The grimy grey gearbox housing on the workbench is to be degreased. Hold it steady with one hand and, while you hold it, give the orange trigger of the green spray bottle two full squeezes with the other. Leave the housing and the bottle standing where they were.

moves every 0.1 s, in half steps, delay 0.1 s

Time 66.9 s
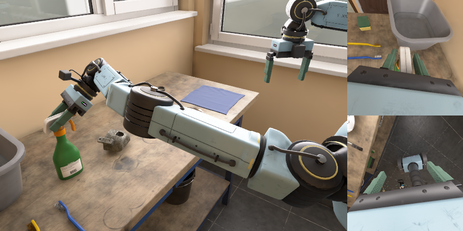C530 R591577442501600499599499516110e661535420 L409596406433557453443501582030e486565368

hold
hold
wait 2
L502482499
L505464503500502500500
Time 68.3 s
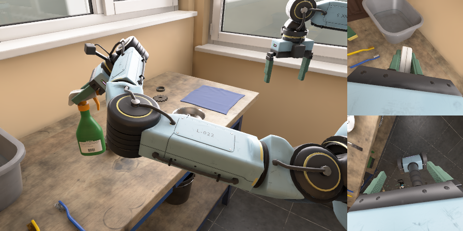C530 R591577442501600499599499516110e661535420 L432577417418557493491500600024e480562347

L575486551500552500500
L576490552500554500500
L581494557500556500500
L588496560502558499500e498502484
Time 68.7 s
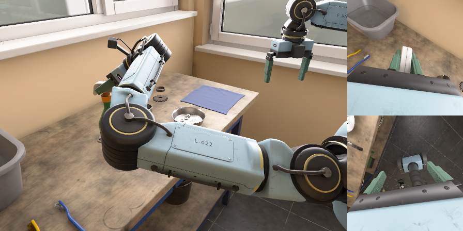C530 R591577442501600499599499516110e661535420 L448575428422558525531500595024e479565343

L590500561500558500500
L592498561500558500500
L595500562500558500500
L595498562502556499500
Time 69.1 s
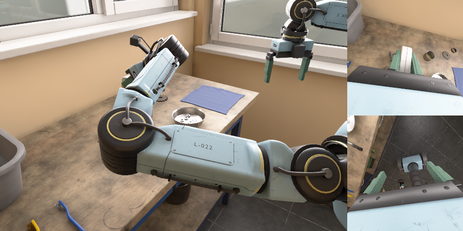C530 R591577442501600499599499516110e661535420 L470576442442558558571500571024e479565341

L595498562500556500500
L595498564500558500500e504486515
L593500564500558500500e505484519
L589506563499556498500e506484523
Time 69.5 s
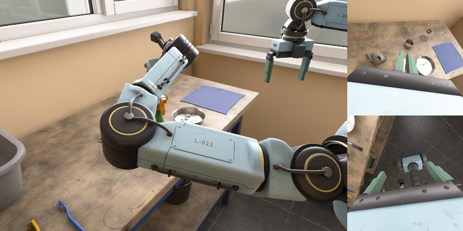C530 R591577442501600500599499516110e661535420 L488575454466557575591500541000e480563344

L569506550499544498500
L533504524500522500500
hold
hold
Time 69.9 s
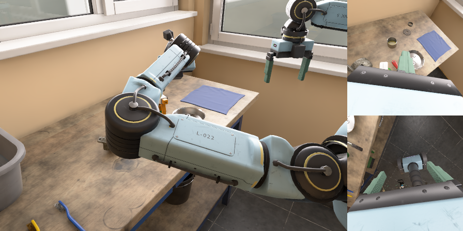C530 R591577442501600499599499516110e661535420 L497576460482558580598501522000e481561347

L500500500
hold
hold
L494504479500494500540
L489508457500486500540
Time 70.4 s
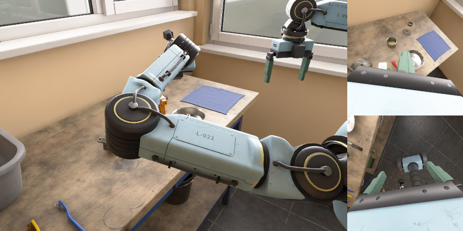C530 R591577442501600499599499516110e661535420 L497576460482558580597500522000e480562346

L486512438500478500540
L484516430500474500540
L482526432500474500540
L480534439500474500540
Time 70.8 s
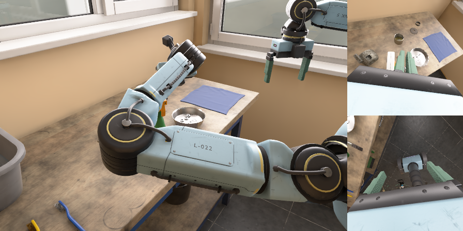C530 R591577442501600499599499516110e661535420 L493579446469557576593500538021e478568338

L482538455500478500532
L487534473500484500500
L493522487
hold
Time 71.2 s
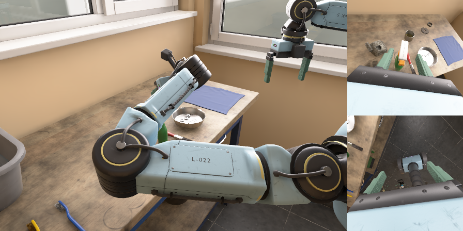C530 R591577442501600499599499516110e661535420 L490586438459557571586500550060e478573334

L499502498
hold
L499502502
L491510515
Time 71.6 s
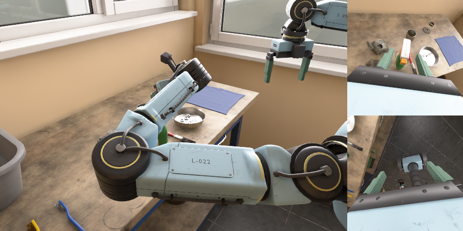C530 R591577442501600499599499516110e661535420 L490587438458557571586500550060e478573334

L484522527499500498497
L479532537
L476534542
L479532539
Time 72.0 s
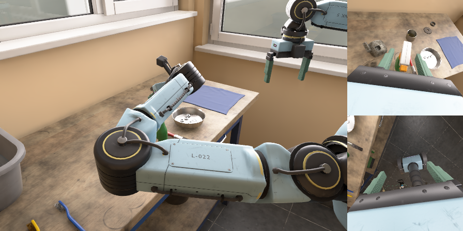C530 R591577442501600500599499516110e661535420 L485593445459558571586499551057e478572338

L485524529
L491512515
L497504505
hold
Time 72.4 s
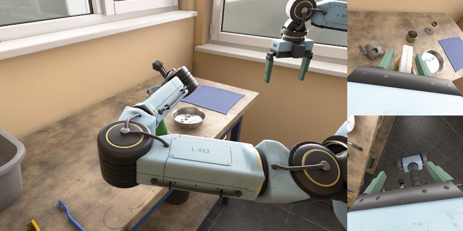C530 R591577442501600500599499516110e661535420 L483596449459558571586499550057e478571340

L500500500498500501460
L500500500498500501460
L500498500500500500460
L500498500500500500460
L500500500500500500472
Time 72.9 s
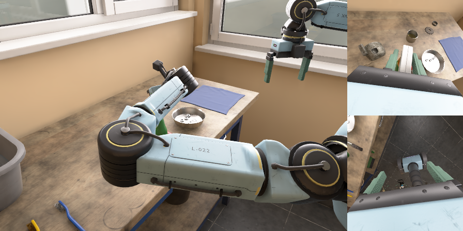C530 R591577442501600499599499516110e661535420 L483596449459558570586500550024e478571341

hold
hold
hold
L500480500501502502500e501488498
L501460502502502501500
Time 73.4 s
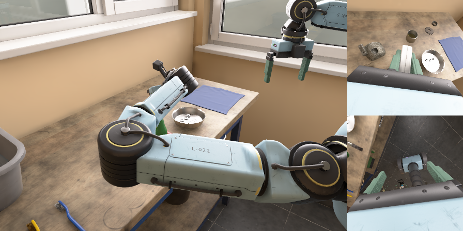C530 R591577442501600499599499516110e661535420 L483596449459558570587501550024e478570340

L508442508504502501500
L520444513502506501500
L539452529502522501500
L555464543500538500500
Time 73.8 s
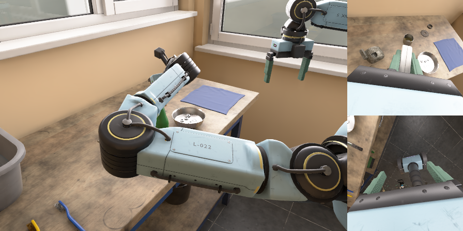C530 R591577442501600499599499516110e661535420 L488585453464557574590500543024e479566343

L570472554500546500500
L578476562502546501500
L578484560502550501500
L574490555501554502500e514474538
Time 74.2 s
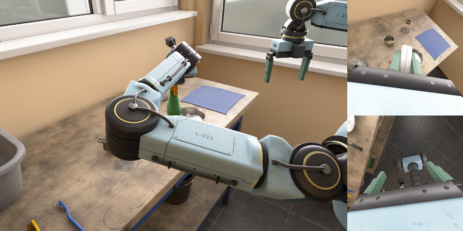C530 R591577442501600499599499516110e661535420 L503581465492557582600500510024e481561351

L576492554501554502500e517476547
L582492559502554501500e520486561
L585496563500556500500e525494572
L583498563500556500500e532502583
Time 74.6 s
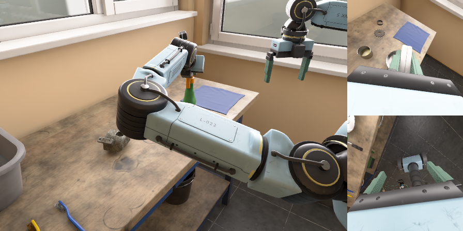C530 R591577442501600500599499516110e661535420 L521580478526558578595500469024e485558363

L582496561501556502500
L582498559501554502500
L582496559502554501500
L579498556502554501500
